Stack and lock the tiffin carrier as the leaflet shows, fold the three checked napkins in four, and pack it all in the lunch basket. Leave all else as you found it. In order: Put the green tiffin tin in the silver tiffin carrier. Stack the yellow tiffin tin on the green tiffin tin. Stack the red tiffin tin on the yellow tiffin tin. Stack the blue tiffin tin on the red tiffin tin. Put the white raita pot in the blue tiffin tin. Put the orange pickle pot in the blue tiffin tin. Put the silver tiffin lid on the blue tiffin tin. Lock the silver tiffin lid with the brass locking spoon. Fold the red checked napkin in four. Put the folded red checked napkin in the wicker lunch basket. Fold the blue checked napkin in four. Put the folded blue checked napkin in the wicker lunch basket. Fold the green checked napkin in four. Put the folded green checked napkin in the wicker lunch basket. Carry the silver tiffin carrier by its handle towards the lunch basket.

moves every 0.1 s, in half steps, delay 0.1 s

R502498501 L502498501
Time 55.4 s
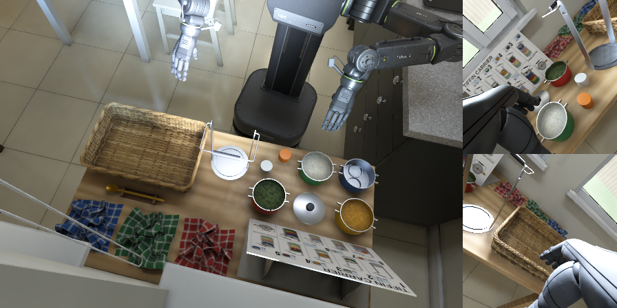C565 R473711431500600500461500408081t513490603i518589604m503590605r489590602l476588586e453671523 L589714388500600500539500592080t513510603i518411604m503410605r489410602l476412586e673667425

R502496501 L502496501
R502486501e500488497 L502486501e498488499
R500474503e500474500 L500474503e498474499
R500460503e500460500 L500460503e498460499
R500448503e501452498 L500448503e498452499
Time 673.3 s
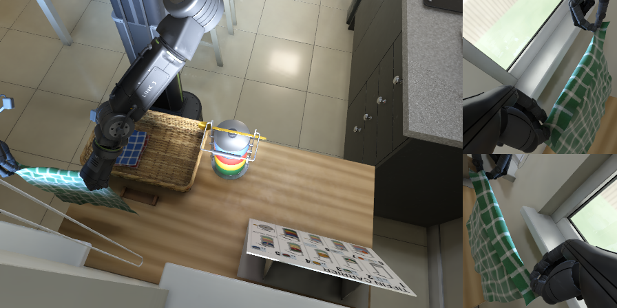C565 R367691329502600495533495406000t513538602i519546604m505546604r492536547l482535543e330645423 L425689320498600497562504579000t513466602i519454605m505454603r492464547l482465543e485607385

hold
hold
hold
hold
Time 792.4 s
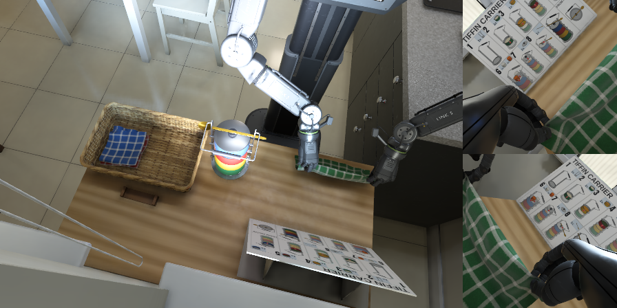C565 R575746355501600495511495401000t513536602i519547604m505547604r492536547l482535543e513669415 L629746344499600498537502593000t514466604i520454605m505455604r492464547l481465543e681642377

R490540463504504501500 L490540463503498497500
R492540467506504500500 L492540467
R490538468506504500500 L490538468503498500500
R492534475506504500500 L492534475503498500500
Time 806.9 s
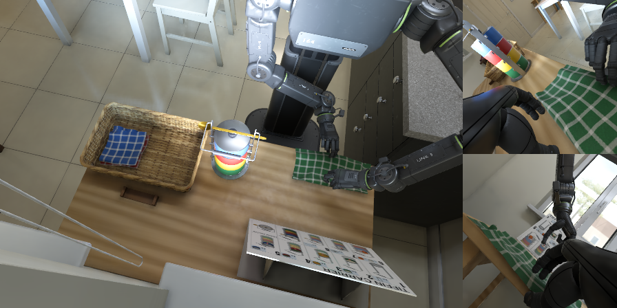C565 R605765377504574433504433426027t512520604i520559605m505559605r492534556l482533551e535717442 L600749342498600501594503465045t513490604i520432605m505432605r492466555l482468550e665649350

R495508488
R496508492
R497510497
R499510502
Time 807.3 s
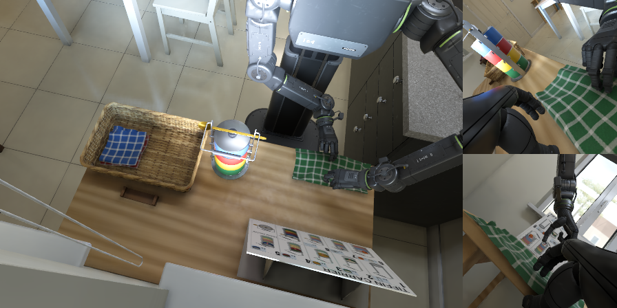C565 R604767374504574433504433426035t512515604i520563605m505563605r492534556l482533551e536717440 L600749342498600501594503465045t513490604i520432605m505432605r492466555l482468550e665649350

R500508503
hold
Rt500503500i500497500m500497500
R500498503t501505499m500497499r500500499l500500499
R500496506t500503500m500497500r500500499
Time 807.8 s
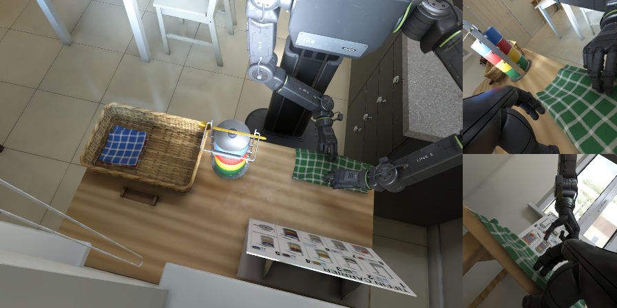C565 R604768375504574433504433426035t512516604i520563606m505564606r492534556l482533551e536717440 L600749342498600501594503465045t513490604i520432605m505432605r492466555l482468550e665649350

R502496507t500504500i500494500m500495500r501500500
R502494507i500494500m500495500r500500501
R501496508t500503501m500494500
R502496510t500503500i499496499m500498499r499500500
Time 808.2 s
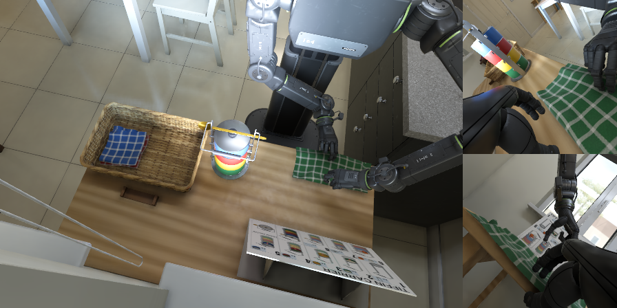C565 R605767375504574433504433426026t513521604i520559606m505560606r492534555l482533550e536717440 L600749342498600501594503465045t513490604i520432605m505432605r492466555l482468550e665649350

R501498511t500508498i499494498m500495498r500500498l501500499
R502498513t500501500i500498500m500497500r500500499l501500500
R501500514t500502500i500498500m500499500
R502500513t500504499i500497499m500497499r500500499l500500499
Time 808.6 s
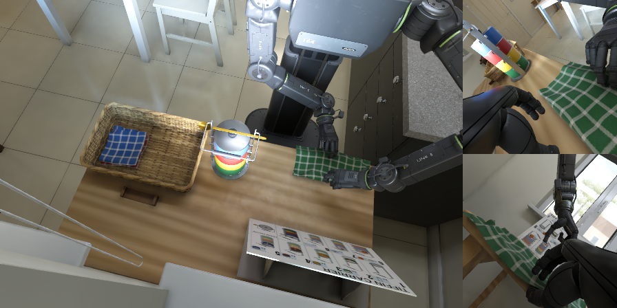C565 R605767377504574433504433426017t513526604i520556605m505556605r492534555l482533549e536717441 L600749342498600501594503465045t513490604i520432605m505432605r492466555l482468550e665649350

R501500508t501508498i499494499m500495498r500500497l500500498
Rt500504499i499496499m500496499
Rt500499500i500498500m500498500l500500498
Rr500501498l500501498
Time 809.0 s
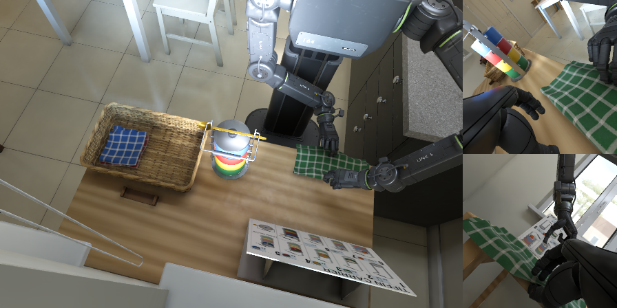C565 R606767378504574433504433426011t513531603i520554605m505555604r492534552l482533548e537717442 L600749342498600501594503465045t513490604i520432605m505432605r492466555l482468550e665649350

Rt500497501m500499500r500501499l500501499
Rt500498501i500499500
Rt500498501m500499500r500500501l500500501
Rr500500502l500499502
Rt500501500i500498500m500498500
R499500502t500505499i499496499m500496499r499500500l501500500
R500498500t501507498i499495499m500495499r500500498l501501498
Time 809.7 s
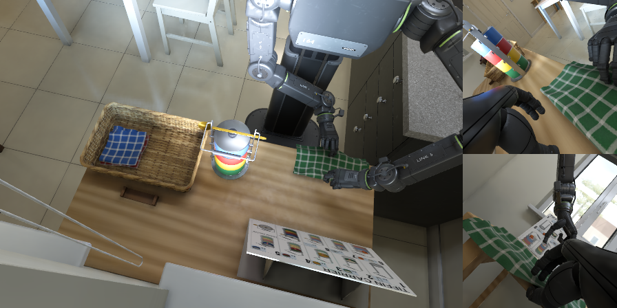C565 R606767378504574433504433426015t513527604i520554606m505555605r492534553l482533548e537717442 L600749342498600501594503465045t513490604i520432605m505432605r492466555l482468550e665649350

R498498499t501508497i499494498m500495498
R498496499m500495498r500500498l500500498
R497496497t500503499i500496499r500500498l500500498
R498496496r500500498
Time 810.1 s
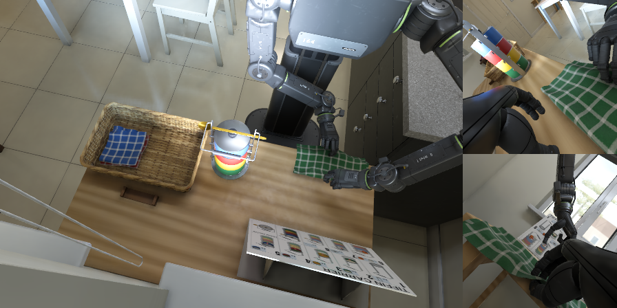C565 R606766378504574433504433426004t514534602i519551604m505551604r492534550l482534545e536717442 L600749342498600501594503465045t513490604i520432605m505432605r492466555l482468550e665649350

Rr500501498l500501498
R500496497t500502500r500501498
R500496497i500498499m500498500
R500496497t500503499r500501499
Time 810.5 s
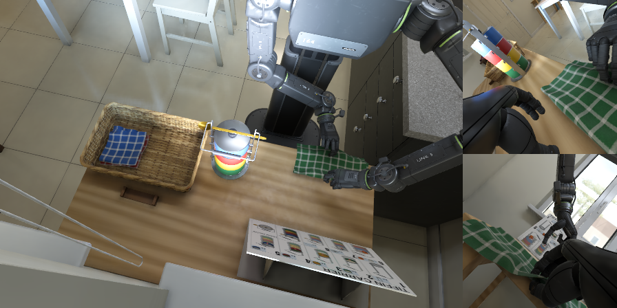C565 R606766377504574433504433426002t514535602i520549604m505550603r492535548l482535543e536717442 L600749342498600501594503465045t513490604i520432605m505432605r492466555l482468550e665649350

R498496499i500498500
hold
Ri499498500
Rt500503499i499498499
hold
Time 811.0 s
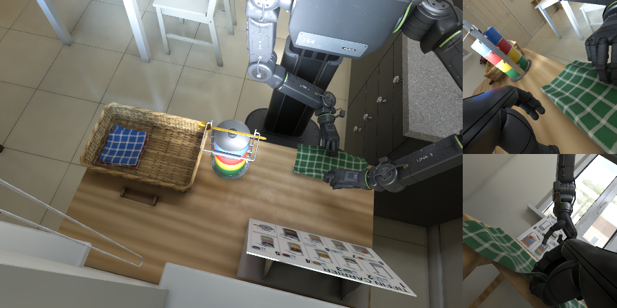C565 R606765377504574433504433426001t514535602i519548604m505549604r492536547l482535543e536717441 L600749342498600501594503465045t513490604i520432605m505432605r492466555l482468550e665649350

hold
Ri500498500m500498500
L499502510
L500512521500496500500e512510508
Rt500504499m500498499 L501520533500492500500e517520511
Ri500497499 L503524537499490502500e512524510
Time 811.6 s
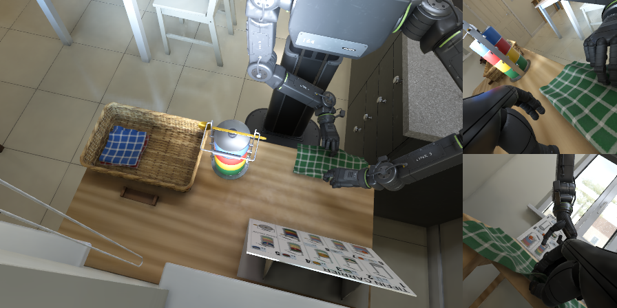C565 R606765377504574433504433426001t514534602i519548604m505549604r492536547l482535543e536717441 L600750344498600501594503466045t513490604i520432605m505432605r492466555l482468550e666650350

L502526538499490502500e511520509
L503526539499490502500
Rm500497499 L502526535
L501526527500496500500
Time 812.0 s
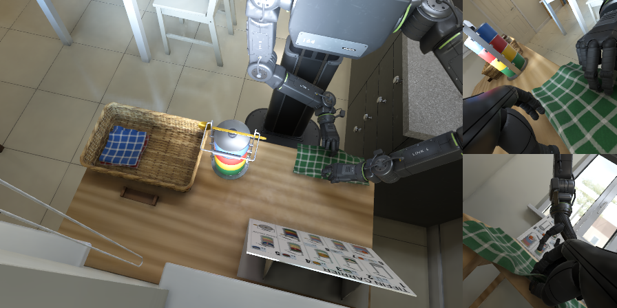C565 R606765377504574433504433426001t514535603i520547604m506549604r492536547l482535543e536717441 L601755350497600501596503472045t513490604i520432605m505432605r492466555l482468550e668653352

L502528520
L500528516
L500524513
L499516507
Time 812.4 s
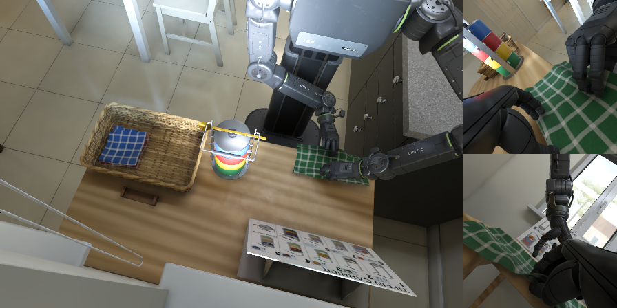C565 R606765377504574433504433426001t514534603i520547604m506549604r492536547l482535543e536717441 L601760354497600501596503473045t513490604i520432605m505432605r492466555l482468550e668658353

L499510504
L499506502
L500506503
Rt500505498 L500506503
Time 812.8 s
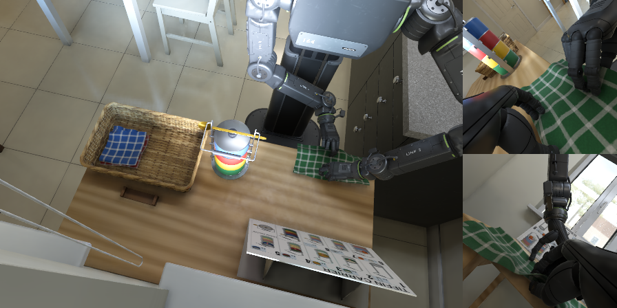C565 R606765377504574433504433426001t514534603i520547604m506549604r492536547l482535543e536717441 L601762354497600501596503473045t513490604i520432605m505432605r492466555l482468550e668660353

L499508502
L499508502
L499508502
L499506502
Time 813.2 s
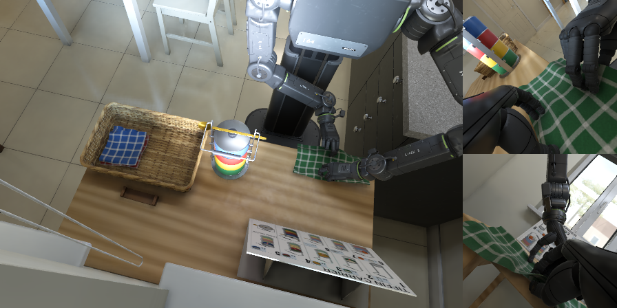C565 R606765377504574433504433426001t514535602i520547604m506549604r492536547l482535543e536717441 L601763354497600501596503473045t513489604i520432605m505432605r492466555l482468550e667661353

Lt499501500
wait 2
Lt499502501
Lt498502501
Lt499497500i500501500m500501500
Lt500492499i500504500m500504499r500500499l501499499
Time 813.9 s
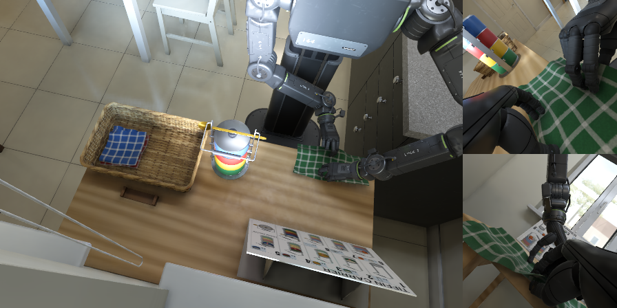C565 R606765377504574433504433426001t514535602i520547604m506549604r492536547l482535543e536717441 L601763354497600501596503473045t513489605i520432605m505432605r492466555l482468550e667661353

Lt500489499i500506500m500506499r500500497l501499498
L499504502t500490499
Lt500491499i500504500m500504500l500500498
Lt500495500i500503500m500503500r500500498l500500498
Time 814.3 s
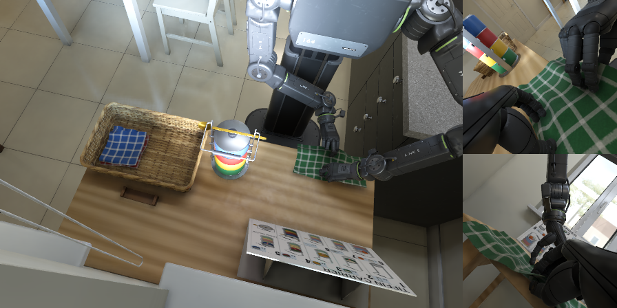C565 R606765377504574433504433426001t514535602i520547604m506549604r492536547l482535543e536717441 L602764354497600500596503473031t513481604i520437605m505437604r492466553l482467548e667661353

Lt500498500r500500498
Ll500499498
Lt499500500l500500499
Lt500502501i500499500m500499501r500500501l500500501
Lt500505501i500498500m500497501r500500502l501502503
Lt500505501
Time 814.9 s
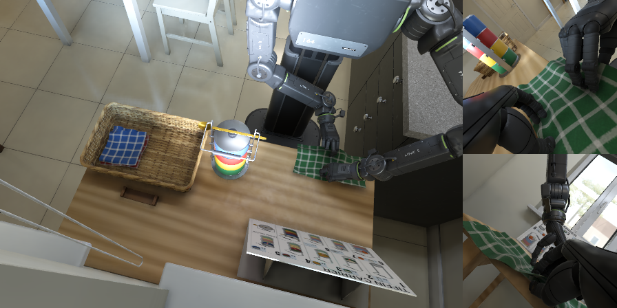C565 R606765377504574433504433426001t514535602i520547604m506549604r492536547l482535543e536717441 L601764354497600501596503473027t513479604i520439605m505440605r492467551l482467546e667661353

Lt499506501r500500502l500501502
Lt499507501r500500502
Lt499505501i500501500m500501500
Lt499505501l500499501
Lt500501500i500500501r500499501
Lt500496499i500502499m500503499
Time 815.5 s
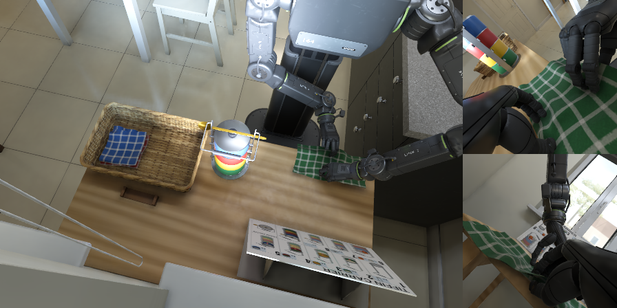C565 R606765377504574433504433426001t514535602i520547604m506549604r492536547l482535543e536717441 L601763354497600501596503473030t513481604i520438605m505438605r492467554l482468549e667661353

Lt500491498i500505499m500505499r500500498l500499498
Lt500491498l501500498
Lt500492499m500503499l501500498
Li499503500m500503500r500500498l501500498
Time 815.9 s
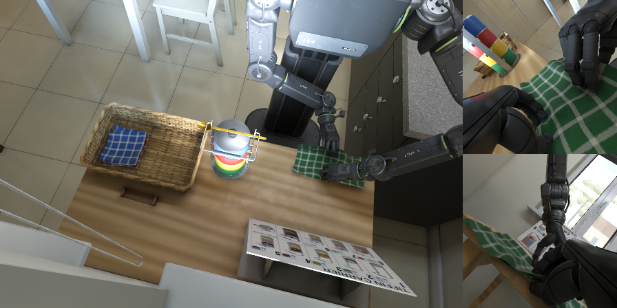C565 R606765377504574433504433426001t514535602i520547604m506549604r492536547l482535543e536717441 L601764354497600501596503473017t513472602i520442605m505443604r492466553l483467547e667661353

Lt500496500m500503500r500500498
Li500503500r500500498l500500498
Lt500496499i500504499m500503499r500500498l500500498
Lm500503499r500500498
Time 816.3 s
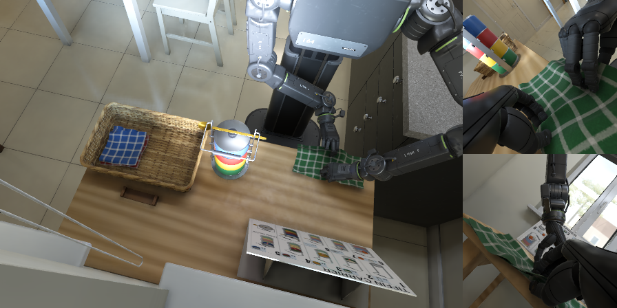C565 R606765377504574433504433426001t514535602i520547604m506549604r492536547l482535543e536717441 L601764354497600501596503473012t513469602i519444605m505445604r492467551l483467546e667662353

Lt500497499i500504499r500500498l500499498
Li500502500
Li500502500m500502500r499499499
Lt500498500l500499499
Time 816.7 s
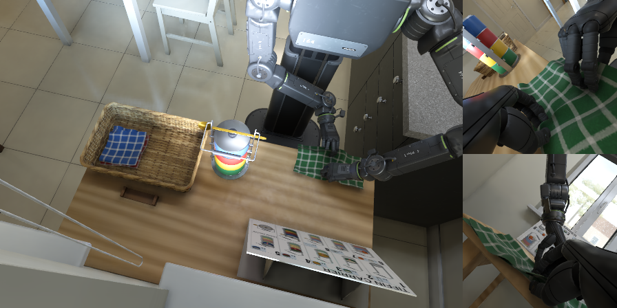C565 R606765377504574433504433426001t514535602i520547604m506549604r492536547l482535543e536717441 L601764354497600501596503473007t513467602i520447604m505447604r492467549l482466543e667662353

Lr500499499
Lt500499500r500499499
Lt500501500
Lr500499500l500500501
Lt500498500i500502500m500502500
Lt500497499
hold
Lt501496499i500502500m500503499r499499499l500500499
hold
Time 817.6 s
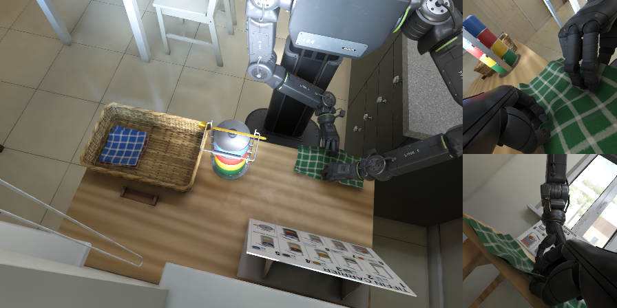C565 R606765377504574433504433426001t514535602i520547604m506549604r492536547l482535543e536717441 L601764354497600501596503473004t513466602i520449604m505449604r492465548l482465544e667662353

hold
Li500502500
hold
Lm500502499
Lt500497499i499502499
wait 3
R499490502 L499496502
